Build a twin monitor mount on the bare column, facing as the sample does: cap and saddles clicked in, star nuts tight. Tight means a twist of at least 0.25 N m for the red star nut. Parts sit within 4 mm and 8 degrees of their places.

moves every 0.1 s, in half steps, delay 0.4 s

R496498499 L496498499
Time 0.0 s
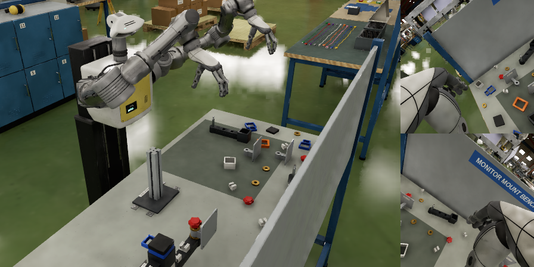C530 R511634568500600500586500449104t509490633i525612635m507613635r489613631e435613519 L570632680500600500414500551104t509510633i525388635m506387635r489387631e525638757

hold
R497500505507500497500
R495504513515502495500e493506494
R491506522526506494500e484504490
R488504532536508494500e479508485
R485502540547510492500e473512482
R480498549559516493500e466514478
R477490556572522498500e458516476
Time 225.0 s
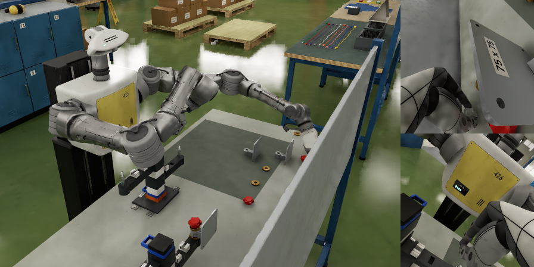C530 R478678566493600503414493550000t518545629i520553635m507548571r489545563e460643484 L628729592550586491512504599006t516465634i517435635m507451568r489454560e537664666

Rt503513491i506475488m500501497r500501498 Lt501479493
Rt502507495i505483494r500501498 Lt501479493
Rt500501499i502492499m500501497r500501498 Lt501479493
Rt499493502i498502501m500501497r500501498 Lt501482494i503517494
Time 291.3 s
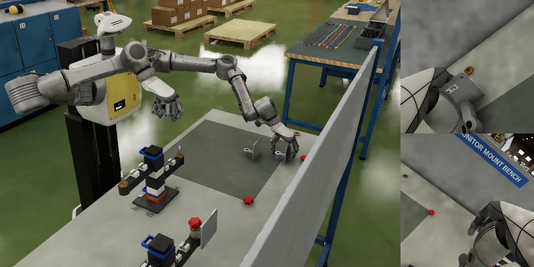C530 R475647533500600499586500449022t515524622i517578623m507547580r489543571e370617515 L595729606500600500413500549057t512488634i525415635m506414635r489413631e534660699

L494470501t503462491m500515496
L486440499t503462491e501464502
L465414492t503462491
R495496503 L442400484t503462491
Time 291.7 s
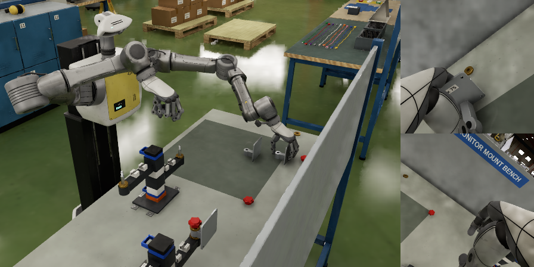C530 R475647533500600499586500449022t515524622i517578623m507547580r489543571e370617515 L595729606500600500413500549056t512488634i525416635m506414636r489413631e534660699

L421406478t502462491
L408420472t502462491e496452493
Re504496501 L399434468t502462491e495458487
L393442465t502462491e495464478
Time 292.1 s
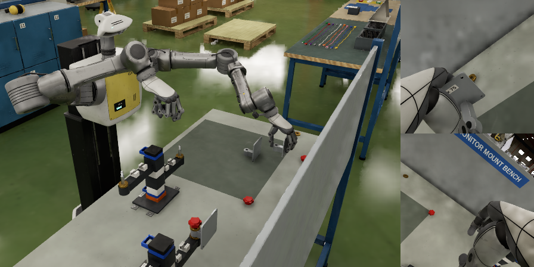C530 R475647533500600499586500449022t515524622i517578623m507547580r489543571e370617515 L589715605500600500413500549056t512488634i525416635m507415636r489413631e534653700

L389452466500502502500t502462491e495470470
L385460465t502462491e494474466
L385464465t502462491e493478459
L383468463t502462491e491478451
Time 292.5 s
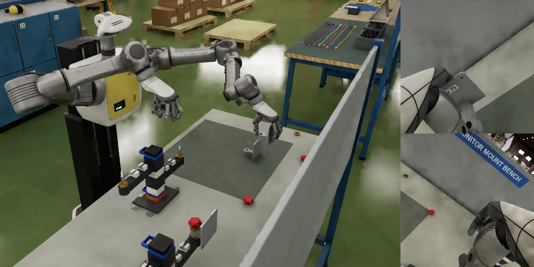C530 R475647533500600499586500449022t515524622i517578623m507547580r489543571e370617515 L569699598500600500413501549056t512488634i525416635m507415636r489413631e533643701

L381474462t502462491e489480442
L381478464t502462491e486480437
L381482464t502462491e481482430
L379486464500502502500t502462491e478484427
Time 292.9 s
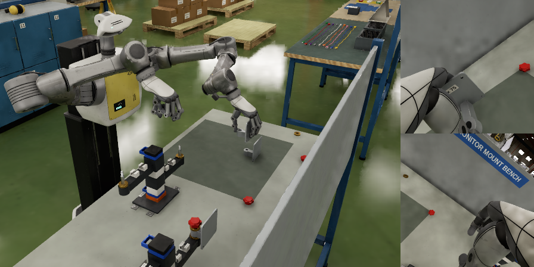C530 R474647533500600499586500449022t515524622i517578623m507547580r489543571e370617515 L545691590500600499413501549056t512488634i525416635m507415636r489413631e532636695

L381488464t502462491e473488422
L385492465t502462491e469490421
L393500467t502462491e467494422
L404506472t502462491e469498431
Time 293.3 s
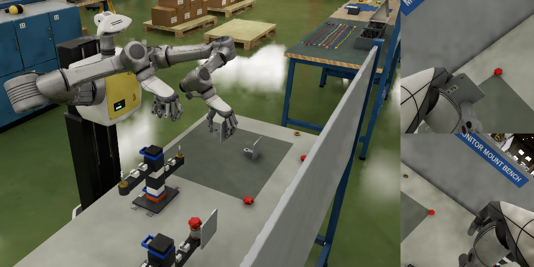C530 R474647533500600499586500449022t515524622i517578623m507547580r489543571e370617515 L516687581500600499413500549056t512488634i525416635m507415636r489413631e528631678

L426512481t502462491e474504445
L449516488t502462491e482510461
L474512496t501462491e490510479
L492502500t501462491e499504496
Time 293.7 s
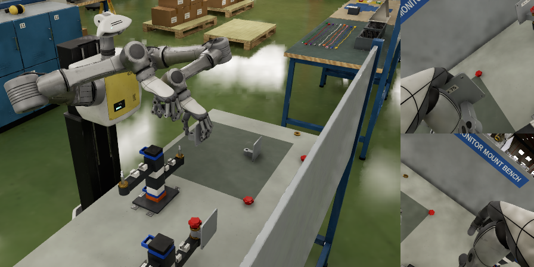C530 R474647533500600499586500449022t515524622i517578623m507547580r489543571e370617515 L495687574500600499413500550056t512488634i525416635m507415636r489413631e522629665

Lt501462491
Lt501462491
Lt501462491
L501498502500492502500t501462491
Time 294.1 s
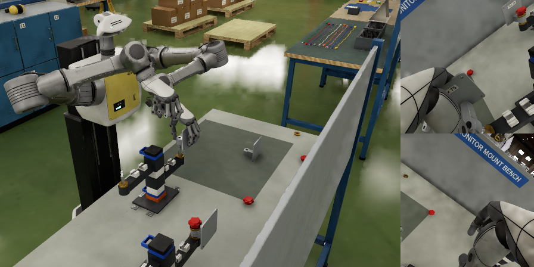C530 R474647533500600499586500449022t515524622i517578623m507547580r489543571e371617515 L486690571499600499413500550056t512488634i525416635m507415636r489413631e518630656

L503500503500486502500t501462491
L501500502502482500500t501462491
L500500502502484500500t501462491r501507499
L500506502500490500500t501462491
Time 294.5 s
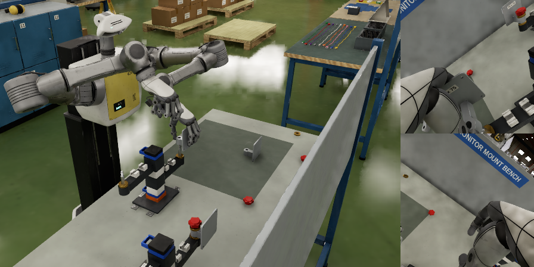C530 R474647533500600499586500449022t515524622i517578623m507547580r489543571e370617515 L486690571499600499412499548056t512488634i525416635m507415636r489413631e518630655

L501512502t501462491
L501512504t501462491
L499512504t501462491
L498516501t501462491
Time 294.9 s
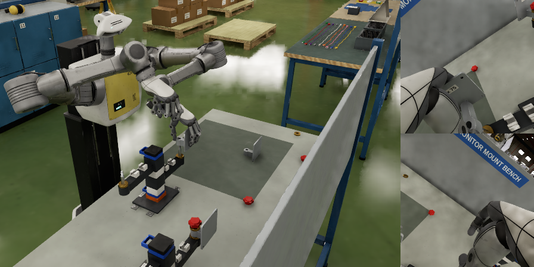C530 R474647533500600499586500449022t515524622i517578623m507547580r489543571e370617515 L486690570498600499408498539056t512488634i525416635m507415636r489413631e516630653

L498520501t501462491m499515496
L498524501t501462491
L499526504t501462491r500507499
L499524504t501462491
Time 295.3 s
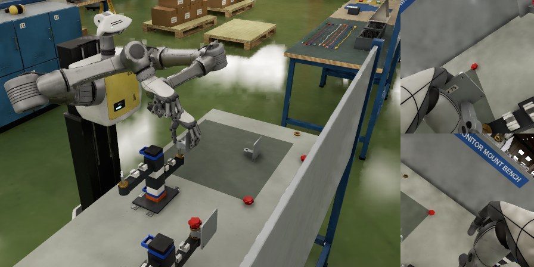C530 R474647533500600499586500449022t515524622i517578623m507547580r489543571e370617515 L487695571498600499407498538056t512488634i525416635m507415636r489413631e517633652

L500520502t501462491i499515497
L500516502t501462491
L499510504t501462491
Lt501462491
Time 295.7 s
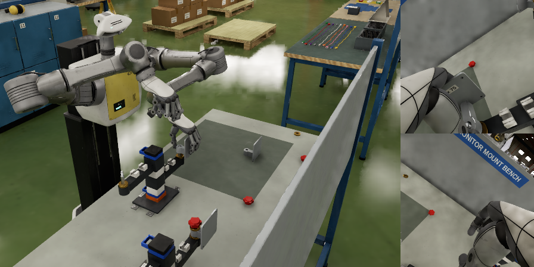C530 R474647533500600499586500449022t515524622i517578623m507547580r489543571e370617515 L486700570498600499407498538056t512488634i525416635m506415636r489413631e517636652

Lt501462491
Lt501462491
Lt501462491
Lt500462491i499515498
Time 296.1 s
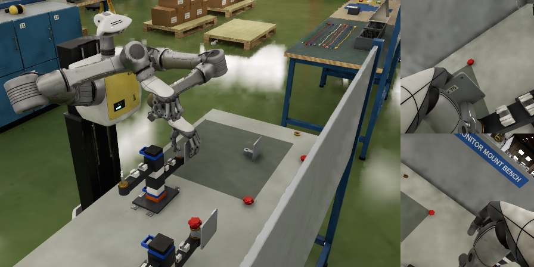C530 R474647533500600499586500449022t515524622i517578623m507547580r489543571e370617515 L486704570498600499407498538056t512488634i525416635m506415636r489413631e517639651

Lt500462491
Lt500462491
Lt500462491
Lt500462491
Lt500462491
Lt500462491
Lt500462491
L499498504t499480497i499508499m500508498r500503500
Lt500501500i500501500m500501500r500501500
Li500499500m500499500r500499500
hold
L499498504t500499500i500499500m500499500r500499500
Lt500500499i500499500m500499500r500498500
Lt499504500i500495500m500495500r500495500
Lt499505500i500491500m500492500r500492500
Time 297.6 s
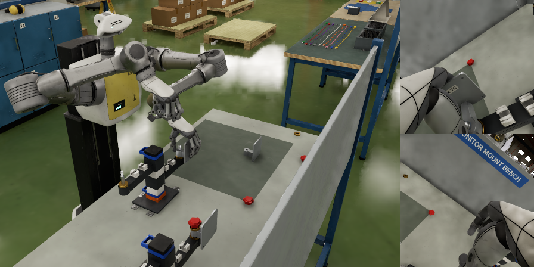C530 R474647533500600499586500449022t515524622i517578623m507547580r489543571e370617515 L486704571498600499407498538061t512490634i525414635m506413636r489412631e517639651

Lt499506500i499486500m500490500r500490500
Lt500503500i499488499m500494500r500494500
Lt500501500i499492499
Li500497499r500501500
Lt500499500i500503500
Li500505501
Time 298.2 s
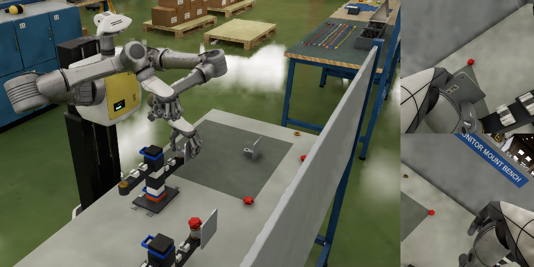C530 R474647533500600499586500449022t515524622i517578623m507547580r489543571e370617515 L486704571498600499407498538074t511495634i525404636m506405636r489403632e517639651

hold
hold
R499474504 L503466505500502498500i501501500e499474506
R499446504 L510438509502506499500i501501500e500454516
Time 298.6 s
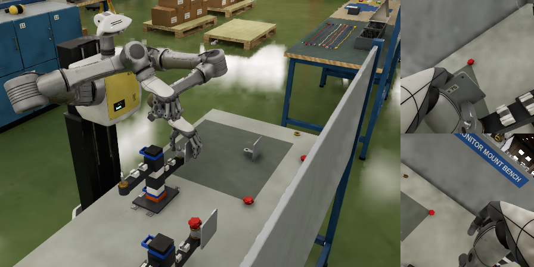C530 R474647533500600499586500449022t515524622i517578623m507547580r489543571e370617515 L486704571498600499407498538079t511496634i524399635m506402636r489402631e517639651

R499420506 L517436514502512499500i500501500
R499408504 L521450517504514499500
R501420504 L514470511502510499500
R500444502
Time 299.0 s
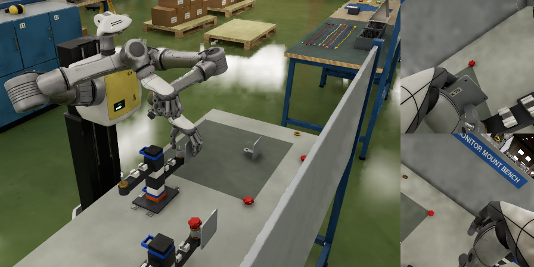C530 R474642533500600500586500449022t515524622i517578623m507547580r489543571e371615516 L488697571499600500408499540077t511496634i525402635m506402636r489402631e517633653

R498472501 L500498500
hold
R499498504
L499498504
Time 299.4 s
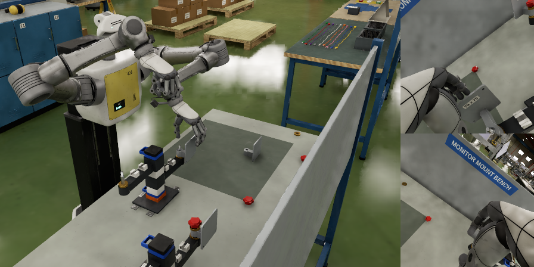C530 R475626533500600499586500449022t515524622i517578623m507547580r489543571e375610518 L491690573500600502411499546077t511496634i525403636m506402636r489402631e519629658

hold
hold
R499498504
hold
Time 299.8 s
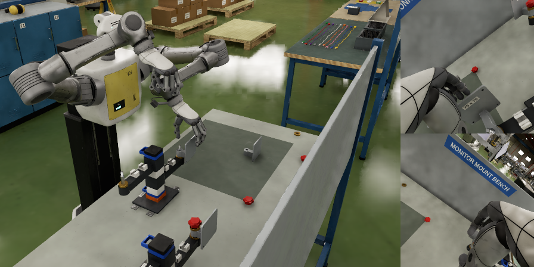C530 R474625533500600499586500449022t515524622i517578623m507547580r489543571e375610518 L491690573500600502411499546077t511496634i525403636m506402636r489402631e519629658

hold
Li500499500m500501499
Lt499503501i498495501m499514496r499508499
Lt499508500i495490500m499537480r498531490
Lt498512500i493488499m500543461r499551465
Lt498511499i494491498m501532452r501543449
Lm501518465r502520455
Lm501509479r501508473
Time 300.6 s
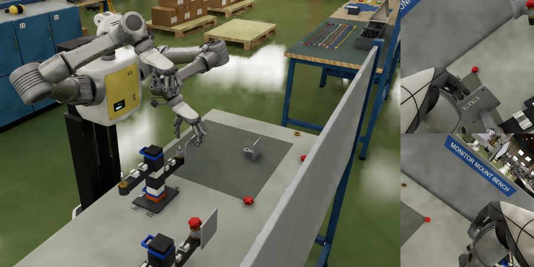C530 R475625533500600499586500449022t515524622i517578623m507547580r489543571e375610518 L491690573500600502411499546076t511498634i524399636m506412633r488408631e519629658

Lr501501492
Lr500500496
L511494507502504499500t501494501i500504501
L524482514505514497500t502491501i500507501
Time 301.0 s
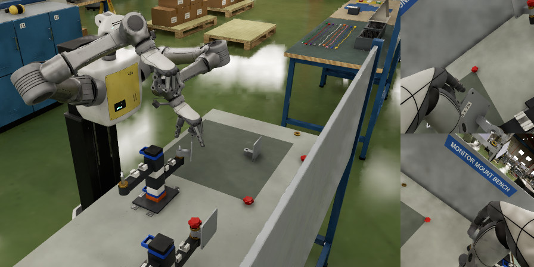C530 R475625533500600499586500449022t515524622i517578623m507547580r489543571e375610518 L491690573499600502411499546074t509510633i517387634m506452583r489457577e519629658

L539476526507526496500t502489501i500509501
L557480538508538492500t502490500i500509500
L568488544509546490500t502490500i500510500
L572494545509548490500t502490500i500510500
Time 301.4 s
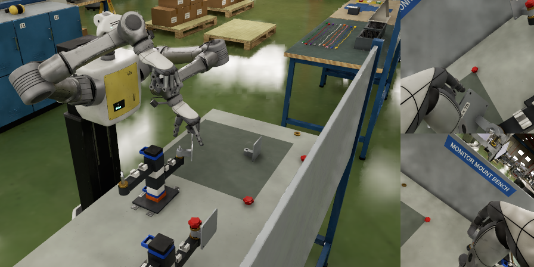C530 R475625533500600499586500449022t515524622i517578623m507547580r489543571e376610518 L492689574501600503413499549069t509507634i517390635m506453581r489457572e520628660

L572500543509548488500t502490500i500510500e525502586
L570504543508548485500t502490500i500511500
L568508544505548487500t502490500i500511500
L569512547505548487500t501491500i499511500
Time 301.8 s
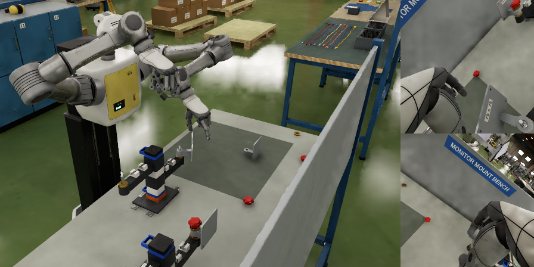C530 R474625533500600499586500449022t515524622i517578623m507547580r489543571e375610518 L503686580508599508428500569051t511495634i517402635m506453581r489457571e525627672

L571516547504548484500t501493500i499505500
L571518547502546484500t500501500i500505500
L569524547499546485500t500499500
L569528547499546485500i501504499e497514573
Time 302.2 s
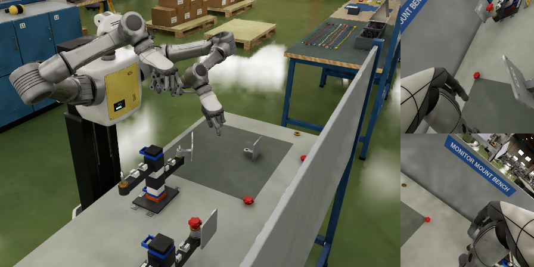C530 R474625533500600499586500449022t515524622i517578623m507547580r489543571e375610518 L521687591522597508462501592030t513481634i517417636m506453581r489457571e531630697

L569536547497546485500t501486498i502514497m500500498r500500498e494512569
L568542544495546487500t500498500i499500500m500499500r500499500
L566552544494544488500t500492498i500506499m500500499r500500499
L562562541494542488500t499505501i499493501m500500501r500500501
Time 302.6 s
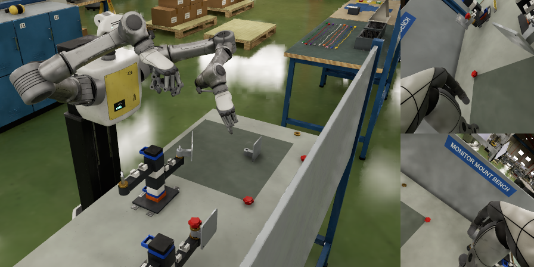C530 R475625533500600499586500449022t515524622i517578623m507547580r489543571e375610518 L537692600535594499497502600024t514478634i516423636m506453580r489457571e531634715

L553572537494536488500
L541578528496526491500
L527572518497516493500
L512560509499510496500
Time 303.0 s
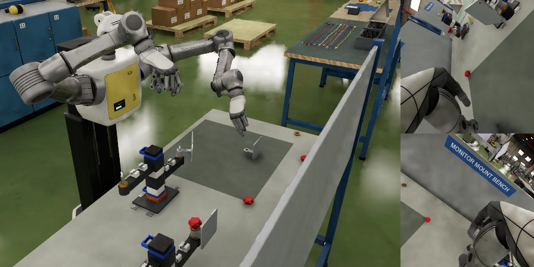C530 R475625534500600499586500449022t515524622i517578623m507547580r489543571e375610518 L551701608541590485527503596015t515471633i517428635m507453580r489456571e530636724

L501540504
L498516501
L498502501
hold
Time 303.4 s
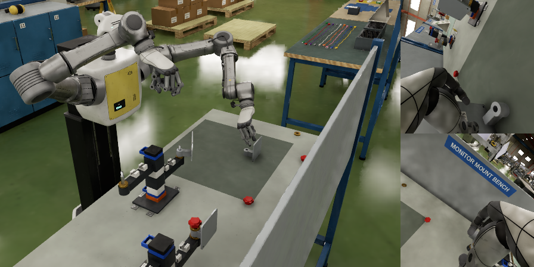C530 R475625534500600499586500449022t515524622i517578623m507547580r489543571e375610518 L560717613542587473547504588020t514475634i517424635m507453580r489457571e530640726

hold
hold
hold
L496498499
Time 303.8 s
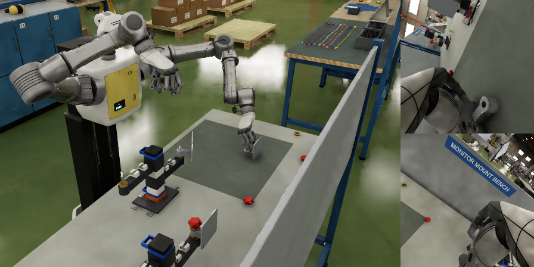C530 R475625534500600499586500449022t515524622i517578623m507547580r489543571e375610518 L561723614542586473548504587020t514475634i517423635m507453580r489457571e531643726

L494498499
hold
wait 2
L498514501
L498526501
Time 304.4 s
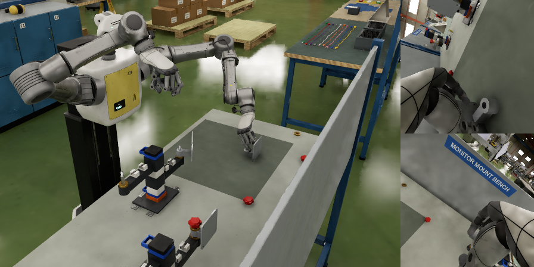C530 R475625534500600499586500449022t515524622i517578623m507547580r489543571e375610518 L561723614542586473548504587020t514475634i517423635m507453580r489457571e531643725

L498528501
L498522500
L498516500
L498508501
L496502501
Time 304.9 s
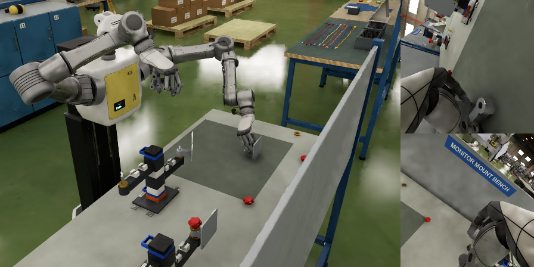C530 R475625534500600499586500449022t515524622i517578623m507547580r489543571e375610518 L561727614542587473548504587020t514475634i517423635m507453580r489457571e531646725

hold
hold
hold
Lt501495500i500502500
